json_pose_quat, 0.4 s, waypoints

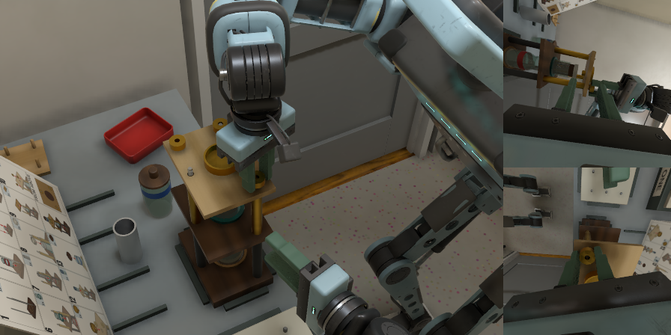R 509 -40 297, 0 0 -100, 95 31 0, 25. L 535 72 265, 24 -97 0, -1 0 100, 36. Camera 793 544 1066, -28 -59 -75, -90 43 -1
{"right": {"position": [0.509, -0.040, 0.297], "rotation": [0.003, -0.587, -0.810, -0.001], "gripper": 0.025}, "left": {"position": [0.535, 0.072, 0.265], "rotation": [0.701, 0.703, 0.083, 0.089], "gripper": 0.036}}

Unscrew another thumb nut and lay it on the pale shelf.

{"right": {"position": [0.511, -0.042, 0.295], "rotation": [0.001, -0.145, -0.989, 0.002], "gripper": 0.015}, "left": {"position": [0.536, 0.071, 0.265], "rotation": [0.701, 0.703, 0.083, 0.088]}}
